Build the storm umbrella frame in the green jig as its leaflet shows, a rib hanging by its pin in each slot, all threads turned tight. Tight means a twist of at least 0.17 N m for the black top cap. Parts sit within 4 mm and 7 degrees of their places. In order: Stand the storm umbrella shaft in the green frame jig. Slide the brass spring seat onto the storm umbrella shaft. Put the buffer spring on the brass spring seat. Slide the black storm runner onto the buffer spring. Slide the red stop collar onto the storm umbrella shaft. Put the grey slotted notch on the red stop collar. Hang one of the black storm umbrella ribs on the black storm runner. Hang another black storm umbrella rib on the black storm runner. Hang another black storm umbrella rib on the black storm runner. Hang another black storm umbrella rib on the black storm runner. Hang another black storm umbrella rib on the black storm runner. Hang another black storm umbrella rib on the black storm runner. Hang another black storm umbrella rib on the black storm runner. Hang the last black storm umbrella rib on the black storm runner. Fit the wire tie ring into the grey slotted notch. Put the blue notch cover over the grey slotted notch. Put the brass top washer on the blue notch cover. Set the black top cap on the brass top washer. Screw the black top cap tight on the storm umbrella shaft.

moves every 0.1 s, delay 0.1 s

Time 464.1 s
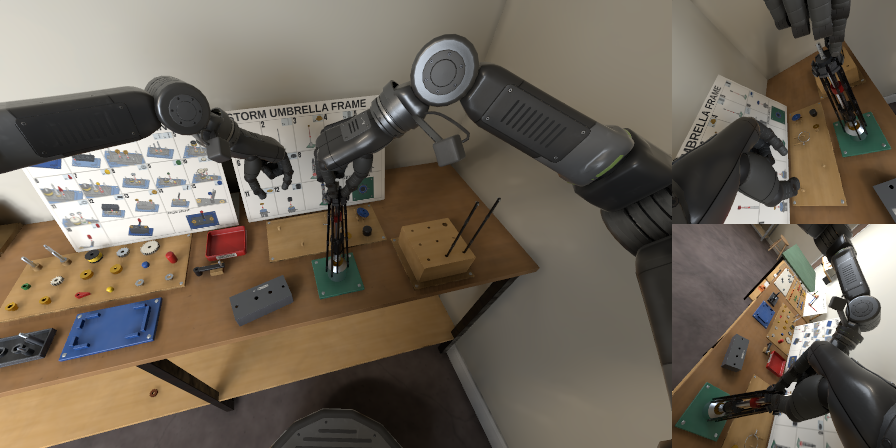C548 R501576334489598519402493482005t515530625i516557627m506544568r490541560l478540554e595555300 L468593356500600500417500445020t515478624i515429625m506456575r490459566l479461559e392537290 E501544

Rt500501500m500500504r500499503l500500503
Rt500503500
Rt500504500i500499500m500500502r500500502
R501497499r500500502l500500501
R501493499
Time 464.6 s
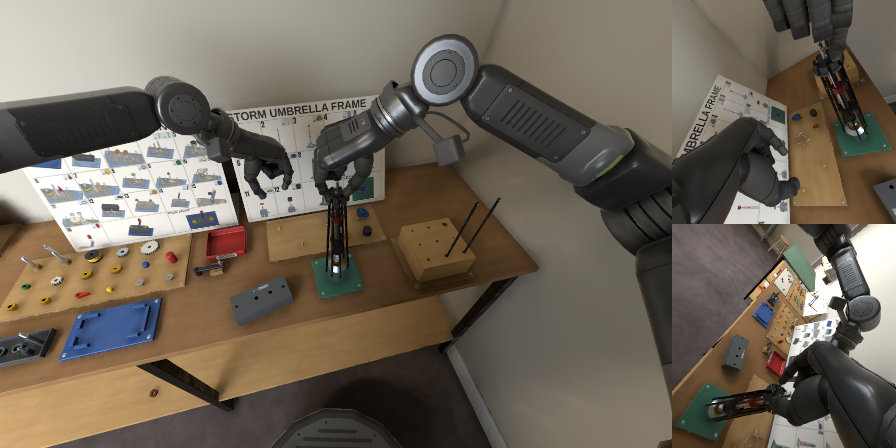C548 R501576334489598519402493482007t515531624i515562625m506544574r490539564l478540558e595554300 L468593356500600500417500445020t515478624i515429625m506456575r490460566l479461559e392537290 E501544

R502489499500501500500r500501502l501499501
R505485499499503501500r500501501l501499501
R511485500498506501500
R518487501497510502500
R525493501496513503500
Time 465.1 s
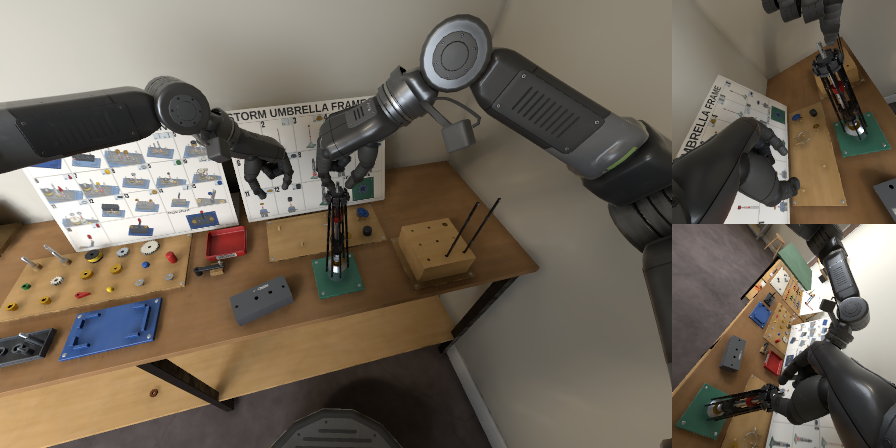C548 R504570335489598517401491488006t515531624i515562625m506544574r490540566l479539559e598552299 L468593356501600500417501445020t515478624i515429625m506456575r490460566l479461559e392537290 E501544

R531498502495517504500
R533502502494518504500e531502478
R534503503494519504500
R534503503494519504500
R533503503494519504500
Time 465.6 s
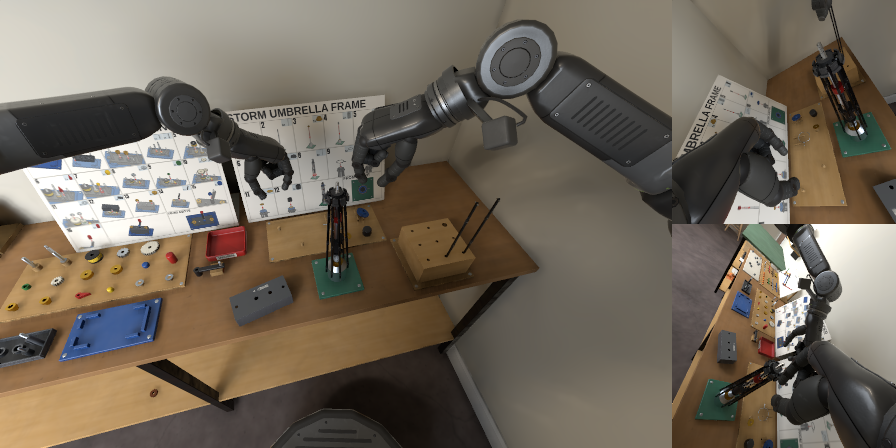C548 R520571336487598511404485522006t515531624i515562625m506544574r490540566l479539559e612554289 L468593356501600500417501445020t515478624i515429625m506456575r490460566l479461559e392537290 E501544

R533503502495519504500
R533503502495519504500
R533503502494519504500
R533502503494518504500
R533503503494518504500
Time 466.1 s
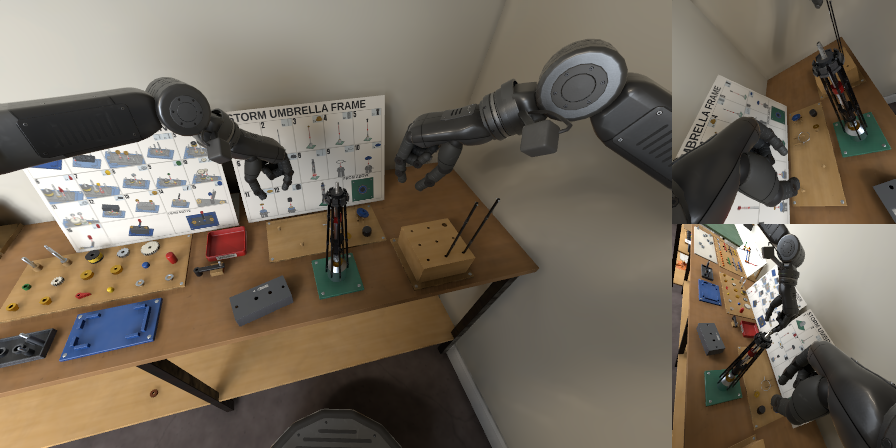C548 R535573338483598507416482551006t515531624i515562625m506544574r490540566l479539559e622555276 L468593356500600500417500445020t515478624i515429625m506456575r490459566l479461559e392537290 E501544

R533503503494519504500
R533503502494519504500e515497476
R533502502494519503500
R533503502495519503500
R532503502495518504500
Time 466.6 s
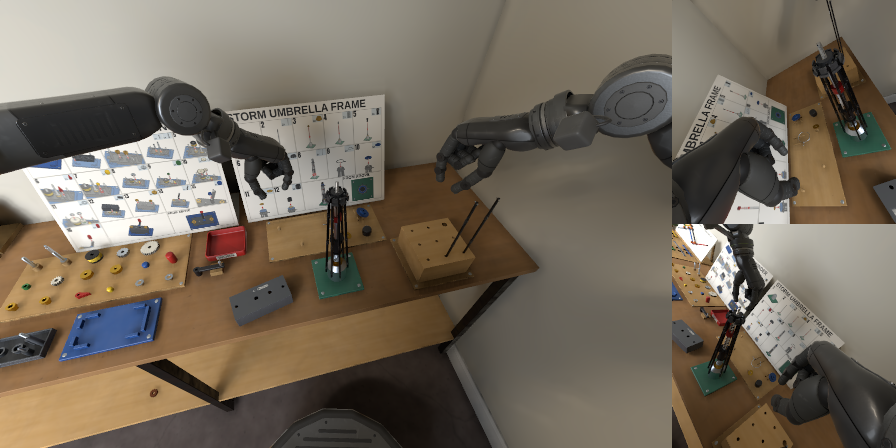C548 R552574339478597503438483577006t515531624i515562625m506544574r490540566l479539559e630554264 L468593356500600500417500445020t515478624i515429625m506456575r490459566l479461559e392537290 E501544

R532503502494518504500
R533502503494519504500
R532503503494519503500
R531504502495518503500
R528505501495516503500
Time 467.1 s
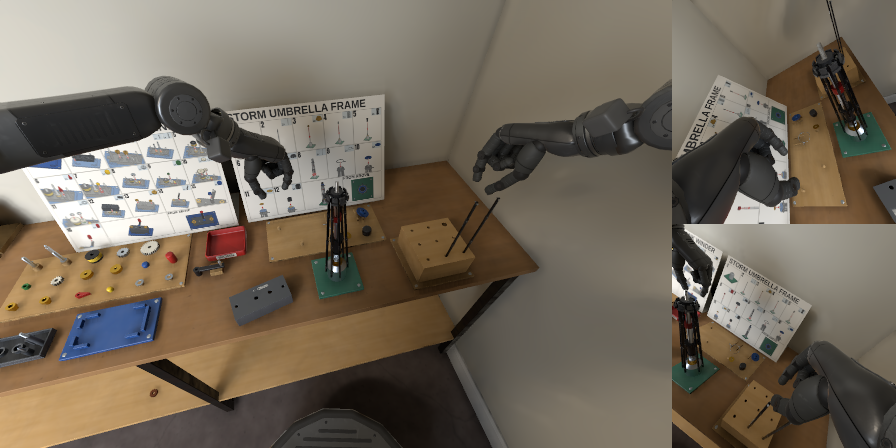C548 R568576341472596502467489594006t515531624i515562625m506544574r490540566l479539559e634554255 L468593356500600500417500445020t515478624i515429625m506456575r490460566l479461559e392537290 E501544

R523507501496513503500
R516507500497509502500
R509506500498506501500
R504504500
hold
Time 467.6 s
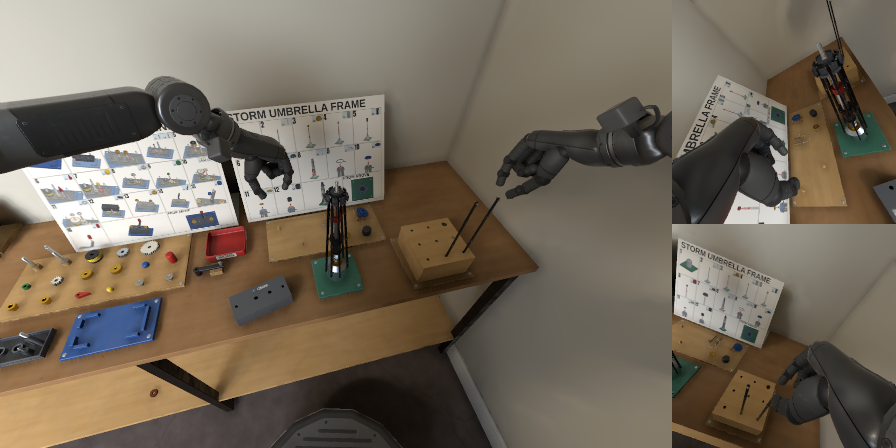C548 R577580342468595501485493599006t515531624i515562625m506544574r490540566l479539559e635555251 L468593356500600500417500445020t515478624i515429625m506456575r490459566l479461559e392537290 E501544

hold
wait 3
R498498499
R497498499
hold
hold
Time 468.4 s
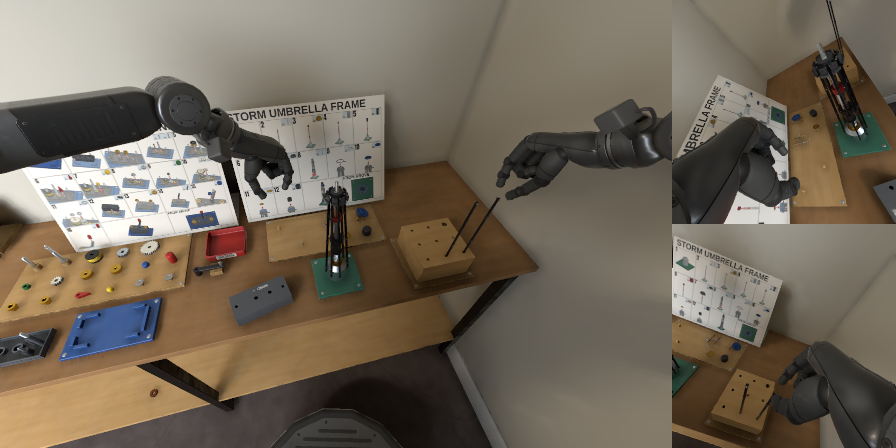C548 R577580342468595501485493599006t515531624i515562625m506544574r490540566l479539559e635555251 L468593356500600500417500445020t515478624i515429625m506456575r490459566l479461559e392537290 E501544

hold
R499502498
R499506498
R499515499
R499521500
R499521500
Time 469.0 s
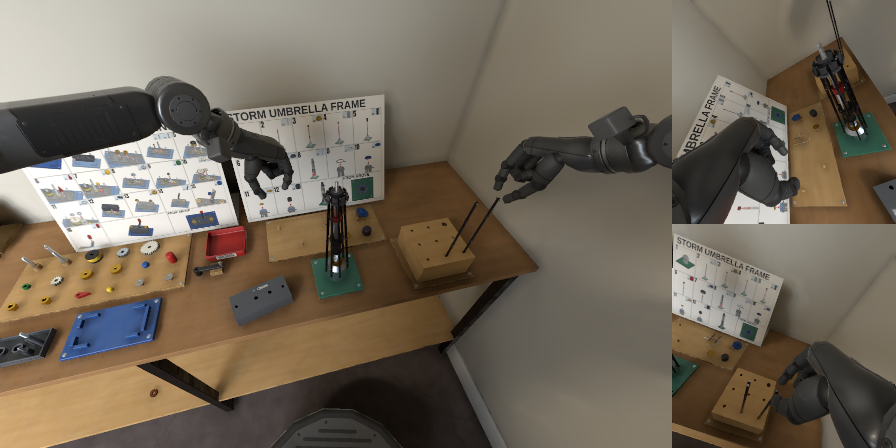C548 R576584342468595501484493599006t515531624i515562625m506544574r490540566l479539559e635556251 L468593356500600500417500445020t515478624i515429625m506456575r490459566l479461559e392537290 E501544

R499514501501501499500
R499507500
hold
hold
Rt500502500i500497500
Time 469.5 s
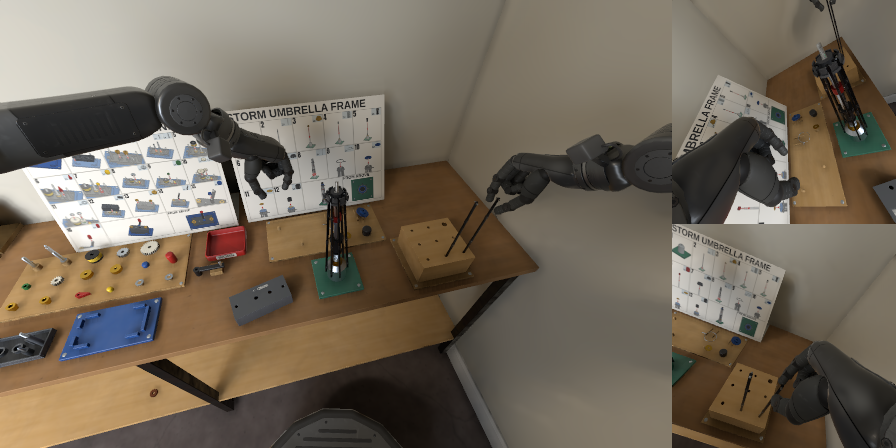C548 R576590342469595502485493599006t515531624i515562625m506544574r490540566l479539559e635557250 L468593356500600500417500445020t515478624i515429625m506456575r490459566l479461559e392537290 E501544

R500499499t500504500i500495500
Rt500504500
Rt500504500i501495500
Rt500504500i501495500
Rt500504500i501495500
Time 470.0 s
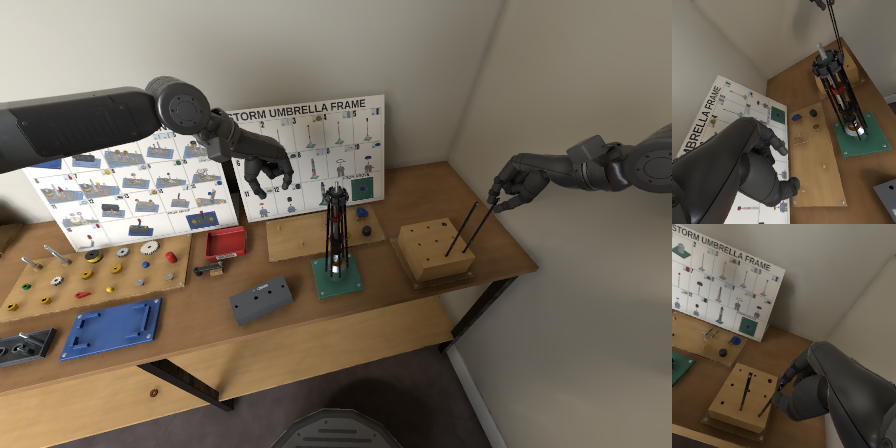C548 R577590342469595502485493599000t515537624i516555626m506544574r490540566l479539559e635557250 L468593356500600500417500445020t515478624i515429625m506456575r490459566l479461559e392537290 E501544

Rt500504500i500495500
Rt500501499i500498499
Rt501505498i501494497m500500498r500500498l500500499
Rm500500497r500500497l500500497
Ri501498499m500500497
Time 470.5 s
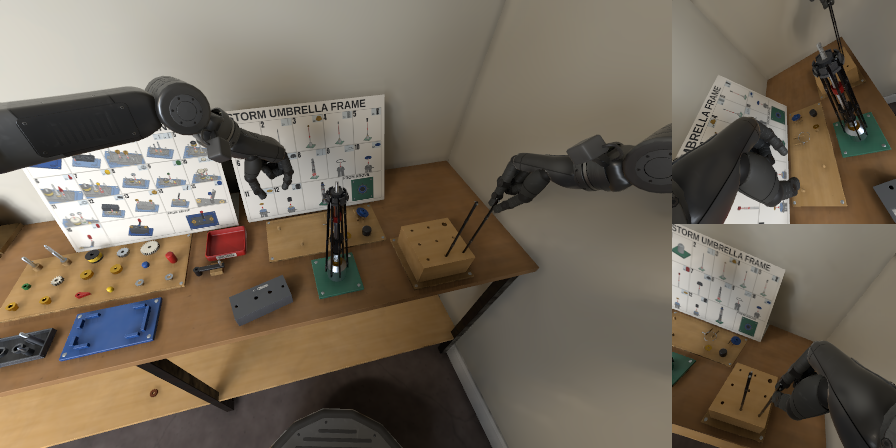C548 R577590342469595502485493599000t515536625i517550625m506544573r490540565l479539558e635557250 L468593356500600500417500445020t515478624i515429625m506456575r490459566l479461559e392537290 E501544

Rt500506498i500500499m500500497r500500497
Rm500500497l500501498
Rm500500497r500501498
Rt501506499
hold
R499495499
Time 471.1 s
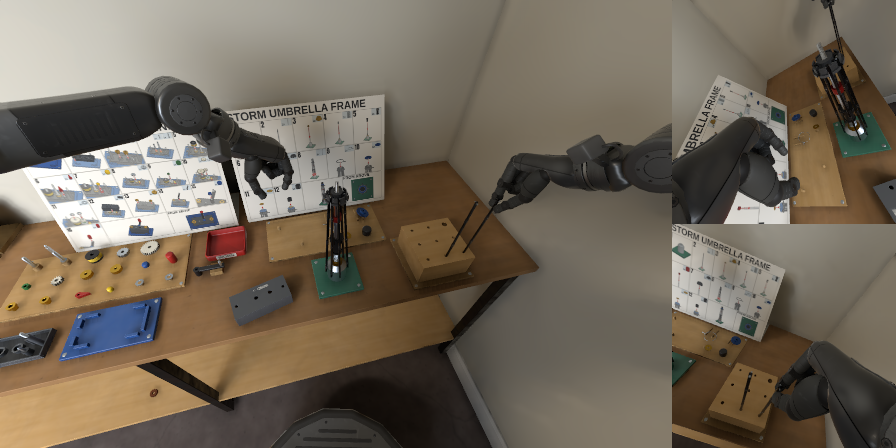C548 R577590342469595502485493599000t515535625i517550625m506544568r491541561l479540555e635557250 L468593356500600500417500445020t515478624i515429625m506456575r490459566l479461559e392537290 E501544

R499490499
R499480499e500493501
R499469499
R499463498
R499463497
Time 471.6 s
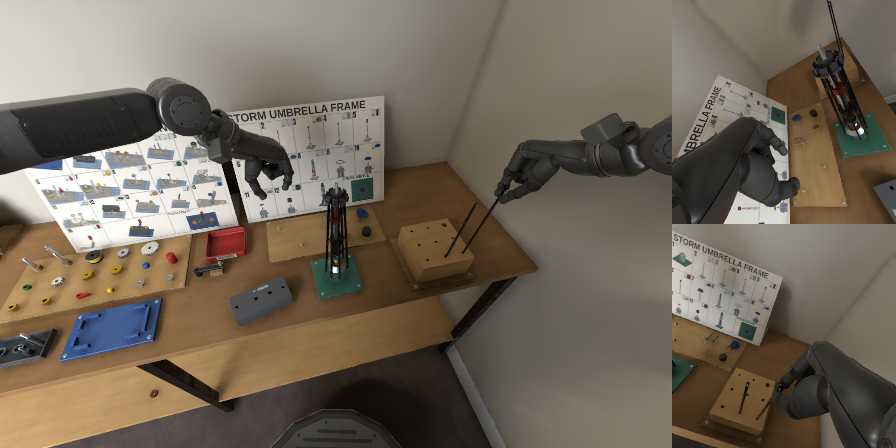C548 R576580342469595502485493599000t515535625i517550625m506544568r491541561l479540555e635554252 L468594356500600500417500445020t515478624i515429625m506456575r490459566l479461559e392537290 E501544

R499469493500502500500
R496479488500505500500
R489489483500509499500
R478497481500512498500
R465500484500514498500
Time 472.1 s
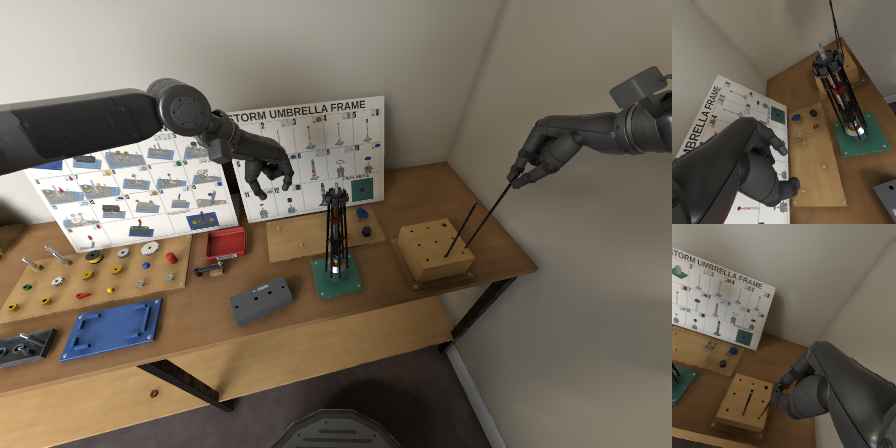C548 R571571336471595507499493600000t515535625i517550625m506544568r491541561l479540555e635552251 L468594356500600500417500445020t515478624i515429625m506456575r490459566l479461559e392537291 E501544

R453502490499515498500
R445502495499516498500t501507498i500501500r499500499e479493550
R443502497499516498500t501508498e472490557
R442502497500516498500t501508497i500500499m500500499l500500499e461487562
R441502496500517498500r500501499
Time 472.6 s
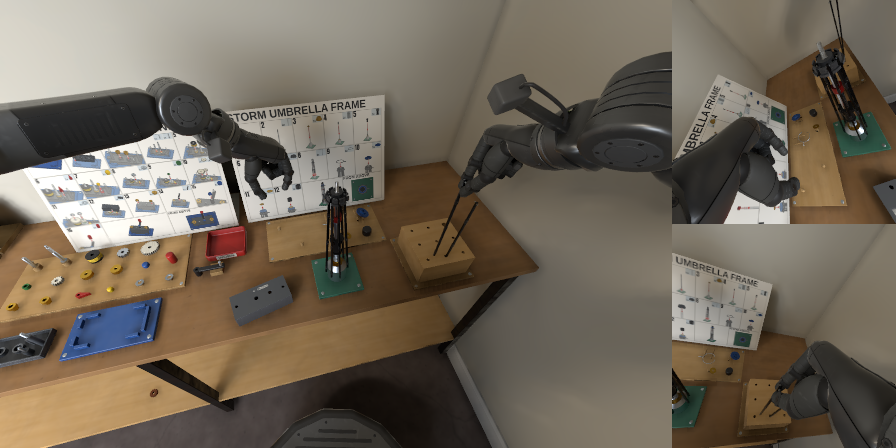C548 R547572334476596512523494597000t515536625i517551625m506544568r490541561l478540555e624549274 L468593356500600500417500445020t515478624i515429625m506456575r490460566l479461559e392537290 E501544

R442502496500517498500
R442502496499517498500m500500499r500501499l501500499e438479555
R445503497499516498500e435467543
R448502498500515498500e436457532
R456503499500513498500e442462520
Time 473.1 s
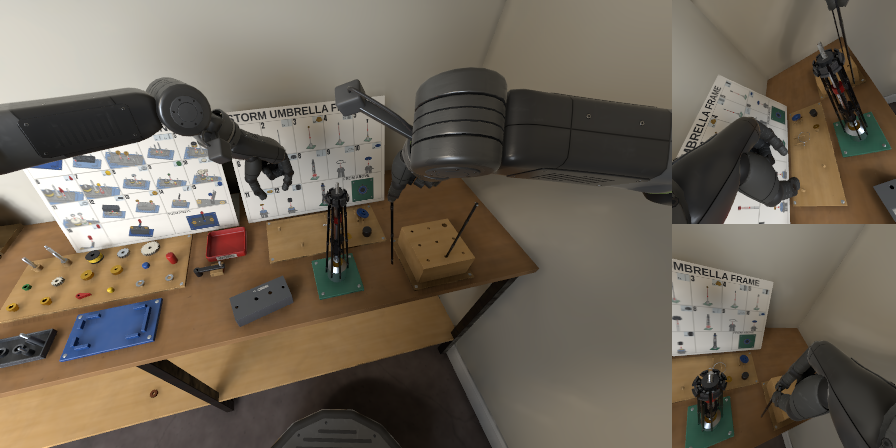C548 R520575333484597517549493587000t515536624i517551625m506544567r490542559l479540554e594536299 L468594356500600500417500445020t515478624i515429625m506456575r490459566l479461559e392537290 E501544

R464503501500511498500e451467512
R475504502500508499500e464480507
R486501502500505500500e477485502
R494501501e491492500
hold
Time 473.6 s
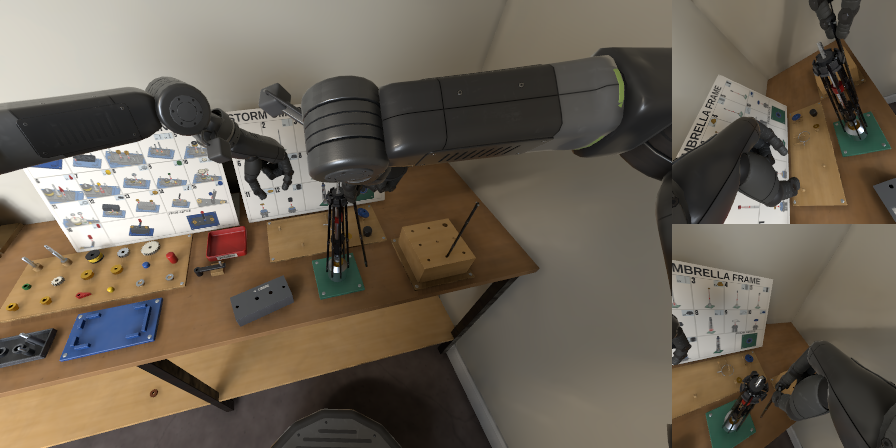C548 R508576334488598519559492580000t515536624i517551625m506544567r490542559l479540554e578525302 L469594356501600500417501445020t515478624i515429625m506456575r490459566l479461559e392537290 E501544

hold
hold
hold
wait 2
R502499499
R503500499
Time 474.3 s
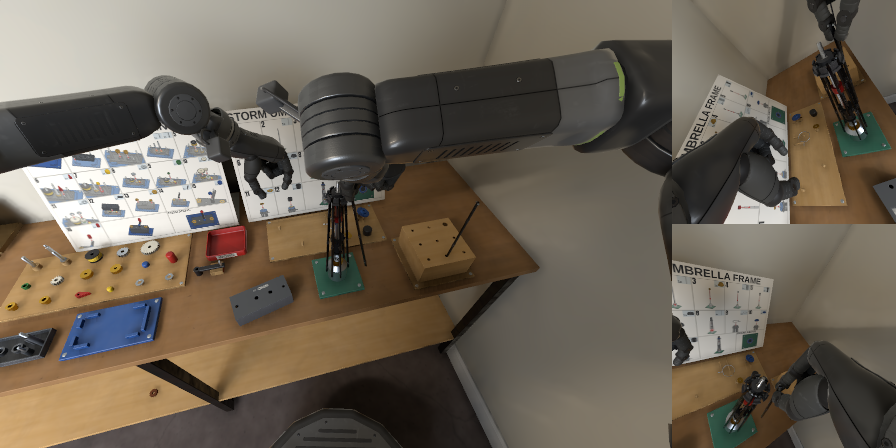C549 R508576334488598518559492580000t515536624i517551625m506544567r490542559l479540554e578525302 L468593356501600500417501445020t515478624i515429625m506456575r490460566l479461559e392537290 E501544

hold
hold
hold
R501498499499500502500e502496498
R501498499499500503500e504495497
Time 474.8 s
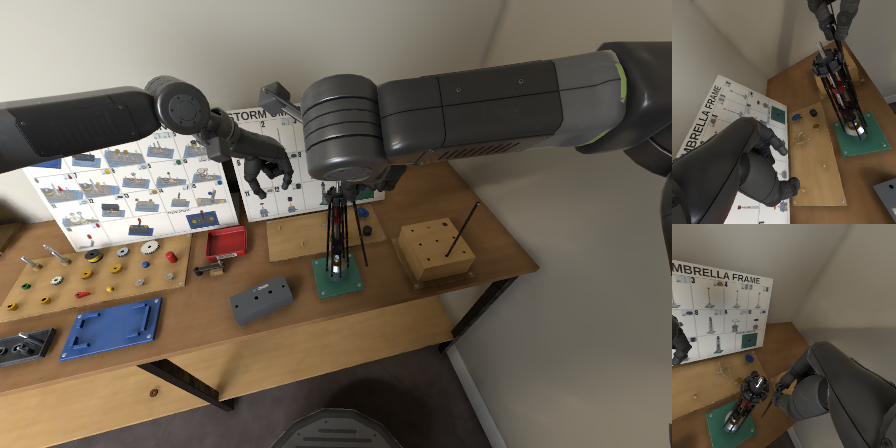C548 R509576334487598518559493580000t515536624i517551625m506544567r490542559l479540554e578525302 L468593356501600500417501445020t515478624i515429625m506456575r490459566l479461559e392537290 E501544

R502498500498501505500e507495496
R501499500497501507500
R501498501497501507500e509500497
R501498500498500505500
hold
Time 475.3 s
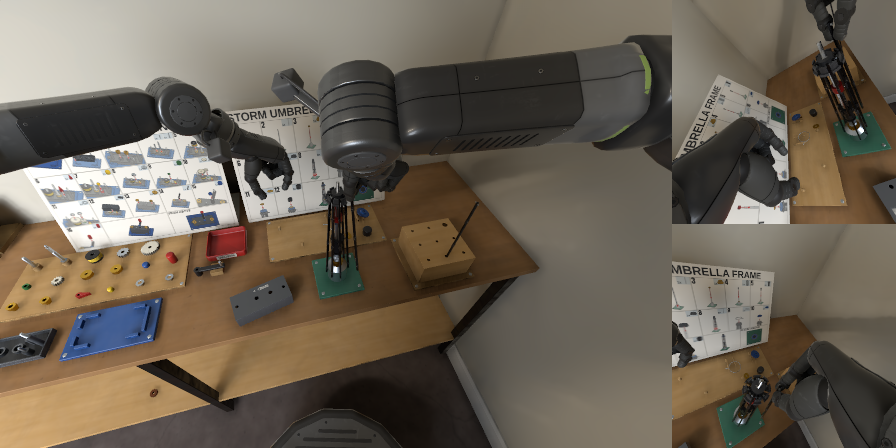C548 R508576335478597514560502580000t515536624i517551625m506544567r490542559l479540554e582524300 L468593356501600500417500445020t515478624i515429625m506456575r490459566l479461559e392537290 E501544

R501499499499500501500
hold
R501499499
hold
hold
R500499500
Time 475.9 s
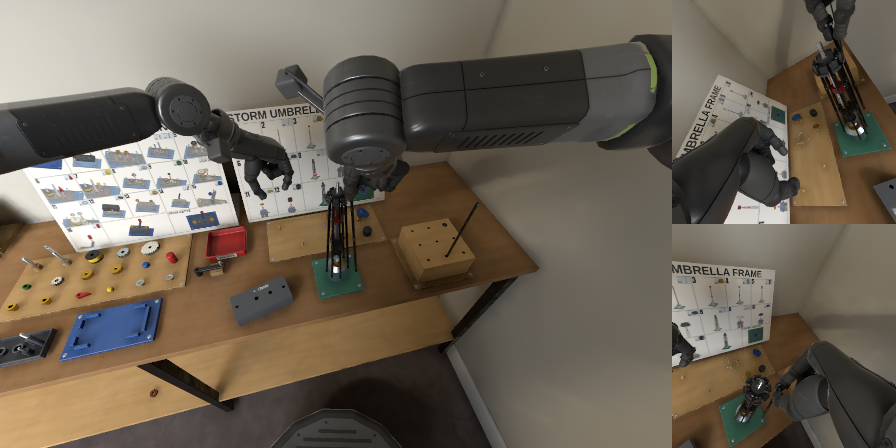C548 R508576335477597513560503580000t515536624i517551625m506544567r490542559l479540554e582524300 L468593356501600500417501445020t515478624i515429625m506456575r490459566l479461559e392537290 E501544

R500499501
R499499502500500501500
R498499501
R498499500
R498499499
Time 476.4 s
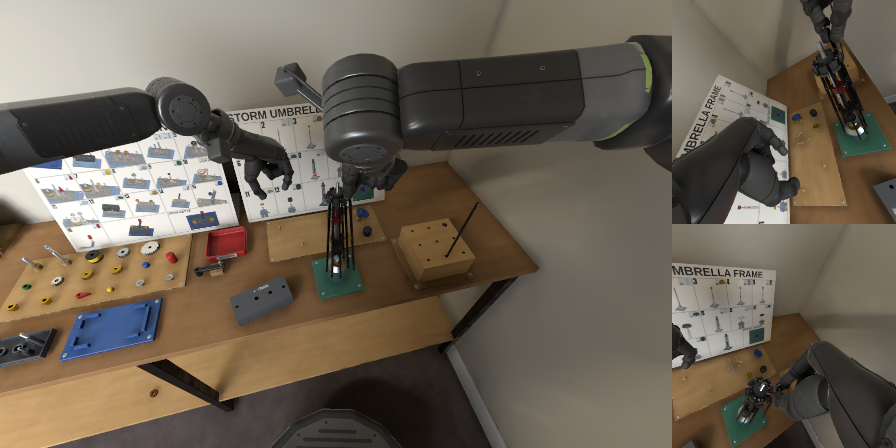C548 R507576336477596513560504580000t515536624i517551625m506544567r490542559l479540554e582524300 L468593356501600500417501445020t515478624i515429625m506456575r490459566l479461559e392537290 E501544

R498499499
R499499498
R499499498
R499499498
R499499500
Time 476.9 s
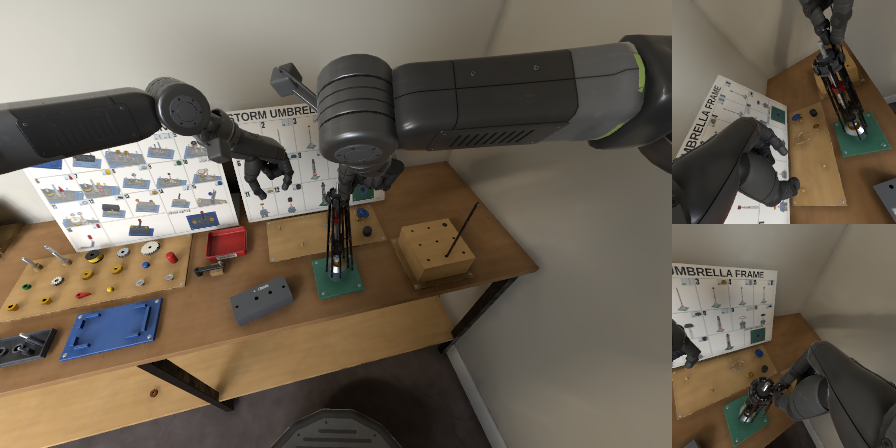C548 R506576335477596513560504580000t515536624i517551625m506544567r490542559l479540554e581524301 L468593356501600500417501445020t515478624i515429625m506456575r490460566l479461559e392537290 E501544

R499499501
R499499502
hold
hold
hold
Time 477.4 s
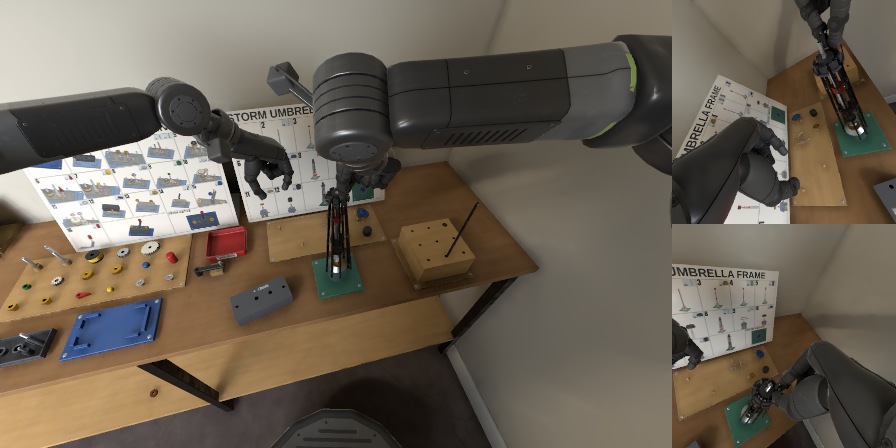C548 R506576336477596513560504580000t515536624i517551625m506544567r490542559l479540554e580525301 L468593356501600500417501445020t515478624i515429625m506456575r490460566l479461559e392537290 E501544

Rt501506499
Rt500502500
Rt500499500i500501500
Ri500502501
Rt500499499i499503501
Rt500499499i499504501
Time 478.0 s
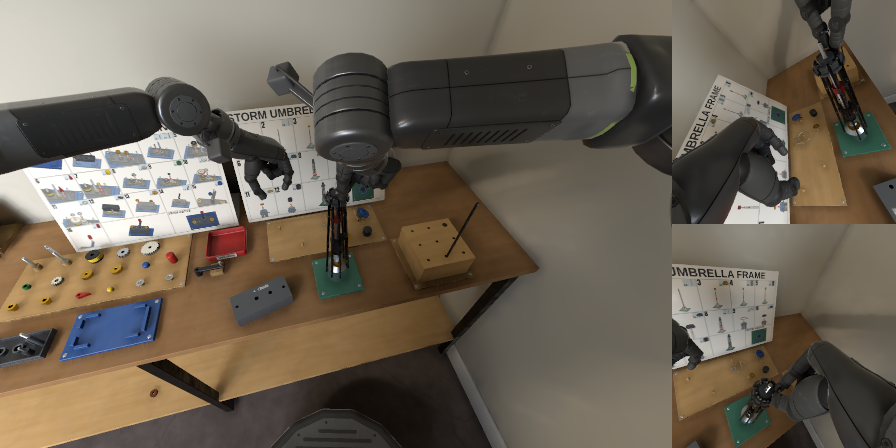C548 R506576336477596513560504580000t515534625i517551625m506544567r490542559l479540554e580525301 L468593356501600500417501445020t515478624i515429625m506456575r490459566l479461559e392537290 E501544

Rt501495500i499508501m500500501r500500501l500500501
Rt500492500i498512500m500500504r500499503l500499502
Rt500494500i499511500m500500506r500498503l500498503
Rt500498500i499506499r500498503l501498503
Rt500502500m500500503r500499503
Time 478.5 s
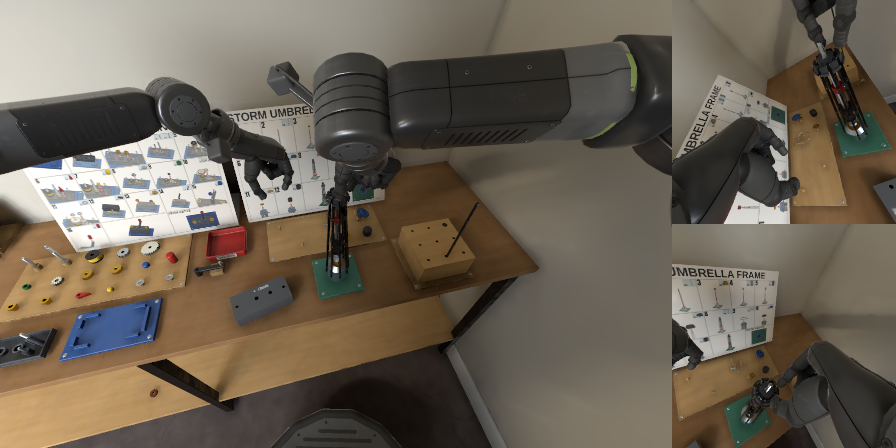C548 R506576336477596513560504580010t515527624i515561626m506544571r490540562l478539556e580525301 L468593356501600500417501445020t515478624i515429625m506456575r490459566l479461559e392537290 E501544

Rt500504500m500500502l501500502
Rr500500502 L501499498
R501495499 L500501494
R502491499r500501501l500501501 L499505488
R504487499501499499500 L497510479
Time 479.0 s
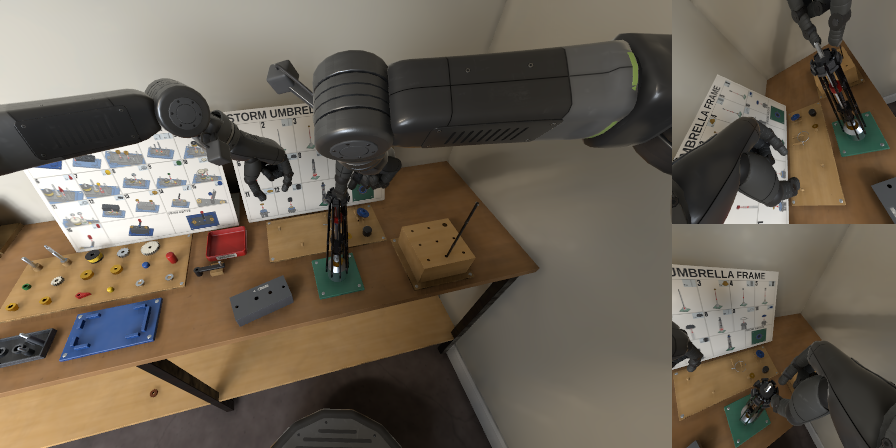C548 R506575336477596513560504580007t515531624i515562626m506544574r490540565l479539559e580524301 L468595354501600500417501445020t515478624i515429625m506456575r490459566l479461559e391537289 E501544

R509485500500497497500 L496514470
R516487500500494495500 L495516466
R524490500500491493500 L495516466e486501484
R532497500500487491500e528497487 L497512473e490501487
R537501501499486490500 L499507482
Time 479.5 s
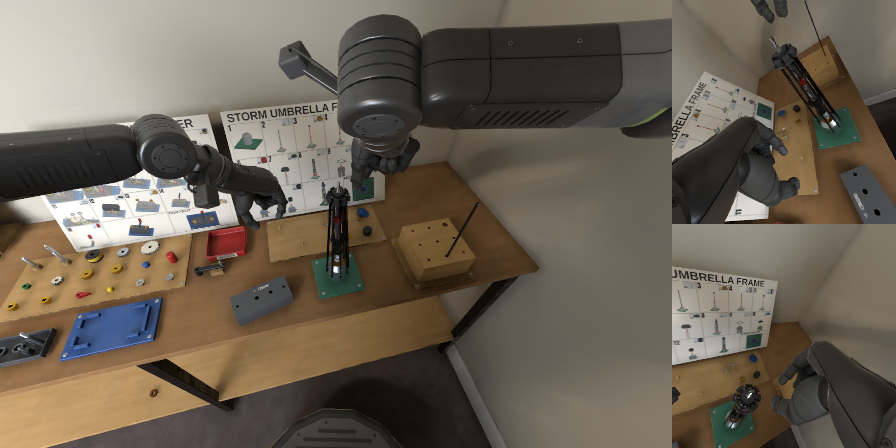C548 R515570337485598511550498587007t515531624i515562626m506544574r490541566l479539559e588522297 L466602340501600500417501445020t515478624i515429625m506456575r490459566l479461559e384538282 E501544

R539504501499485489500 L500503490
R539506501499485488500 L500502496
R539506501500484488500
R539505501500484488500
R538504500500485488500e531505478
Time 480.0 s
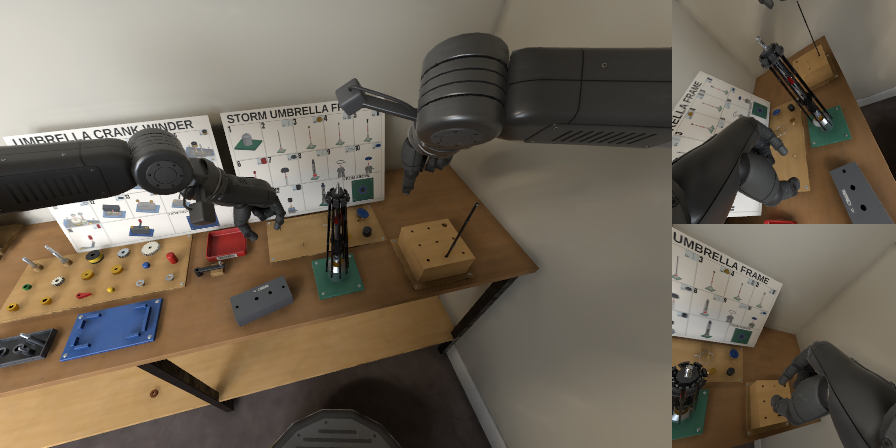C548 R535573338502600508524492597007t515531624i515562626m506544574r490541566l479539559e605525288 L465604338501600500417501445020t515478624i515429625m506456575r490459566l479461559e382539281 E501544

R538505500499485488500e528504477
R538505500499485489500
R538505500499485489500
R537506500500485489500
R536507500500485489500
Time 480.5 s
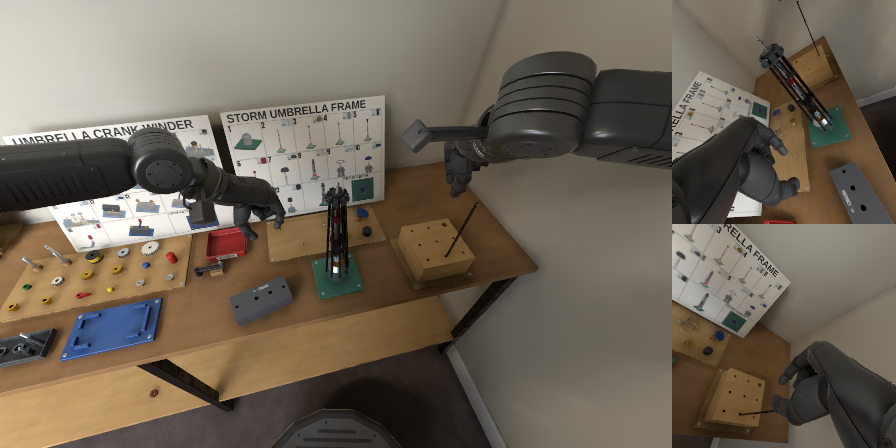C548 R554576339519598509496491600007t515531624i515562626m506544574r490541566l479539559e618529276 L465603338501600500417501445020t515478624i515429625m506456575r490459566l479461559e382539281 E501544

R530508500500488490500
R523508499500491492500
R514508499500494495500
R508506499500497498500
hold
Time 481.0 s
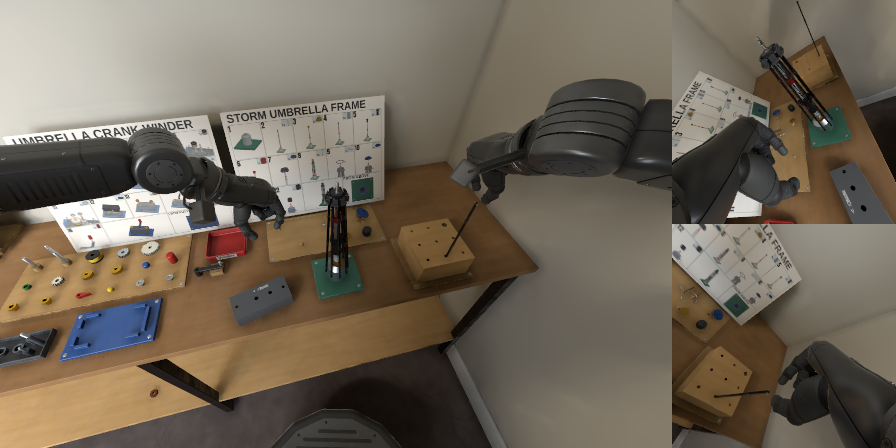C548 R565580339529595513481493598007t515531624i515562626m506544574r490541566l479539559e625534269 L465603338500600500417500445020t515478624i515429625m506456575r490459566l479461559e382539281 E501544

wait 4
R499499499
hold
R499499499
hold
hold
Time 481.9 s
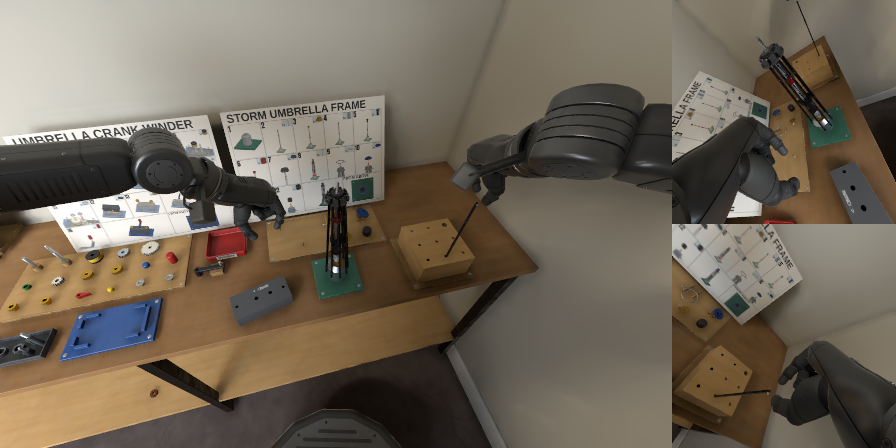C548 R565580339529595513481493598007t515531624i515562626m506544574r490541566l479539559e625535270 L465603338500600500417500445020t515478624i515429625m506456575r490459566l479461559e382539281 E501544

R500502499
R499506499
R499514499499500499500
R500520500e500504503
R500520500e501505502
R500515500e500505502
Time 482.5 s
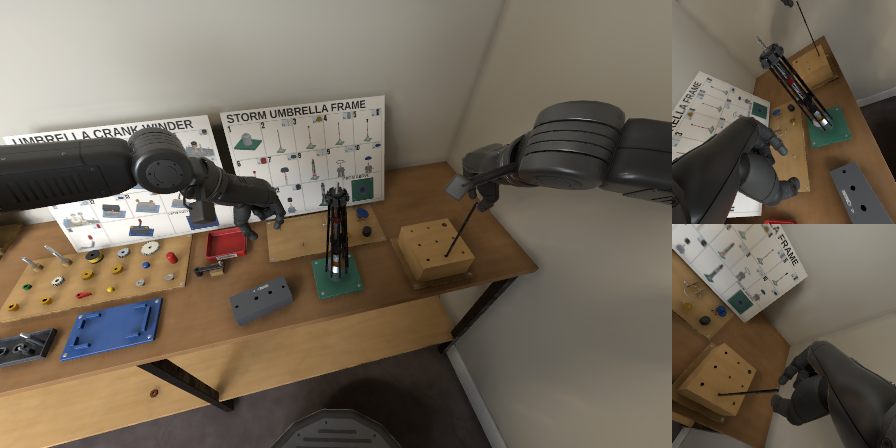C548 R565587339530595512481494598007t515531624i515562626m506544574r490541566l479539559e624537271 L465604338500600500417500445020t515478624i515429625m506456575r490459566l479461559e382539281 E501544

R499508500e500504502
hold
hold
Rt500502500i501496499
Rt500504500i501493499
